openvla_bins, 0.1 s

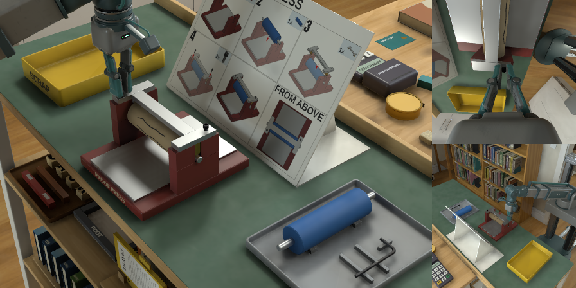R -172 -105 1280, 0 80 60, -69 44 -58, 9. Base. Camera 832, 0 -80 -60

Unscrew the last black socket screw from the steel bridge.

128 128 128 128 94 103 0 128 128 128
